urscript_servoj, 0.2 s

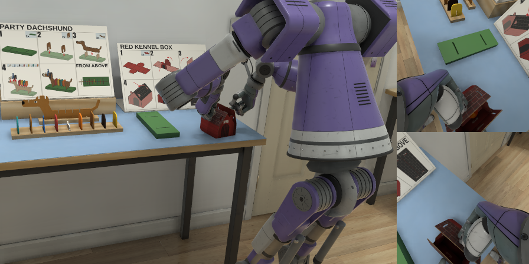R joints 46 31 -51 109 33 -81 140, 459 -41 88, 22 74 -64, 29 -67 -68, 0, tips 21 44 80, 17 48 125, 6 44 75, -10 40 67. L joints 54 34 -62 110 34 -79 154, 456 34 88, 28 -72 -64, -23 -70 68, 0, tips 21 -44 80, 17 -49 125, 6 -43 74, -10 -40 66. Torso joints 500. Base. Camera -802 951 578, 78 -53 -34, -53 -84 9
servoj([0.8045, 0.5498, -0.8881, 1.9038, 0.5785, -1.4163, 2.4440]) # right
rq_move(255) # right
set_thumb([0.021, 0.044, 0.080]) # right
set_index([0.017, 0.048, 0.125]) # right
set_middle([0.006, 0.044, 0.075]) # right
set_ring([-0.010, 0.040, 0.067]) # right
servoj([0.9367, 0.5941, -1.0892, 1.9190, 0.5913, -1.3790, 2.6821]) # left
rq_move(255) # left
set_thumb([0.021, -0.044, 0.080]) # left
set_index([0.017, -0.049, 0.125]) # left
set_middle([0.006, -0.043, 0.074]) # left
set_ring([-0.010, -0.040, 0.066]) # left
set_torso([0.500])
set_base([0.000, 0.000, 0.0000])

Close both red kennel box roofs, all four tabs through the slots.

servoj([0.7931, 0.5369, -0.8903, 1.8976, 0.5658, -1.3844, 2.4418]) # right
set_index([0.017, 0.048, 0.124]) # right
set_middle([0.006, 0.043, 0.075]) # right
servoj([0.9236, 0.5812, -1.0914, 1.9171, 0.5642, -1.3493, 2.6859]) # left
set_index([0.017, -0.047, 0.125]) # left
set_middle([0.006, -0.043, 0.075]) # left
set_base([0.000, 0.000, 0.0003])
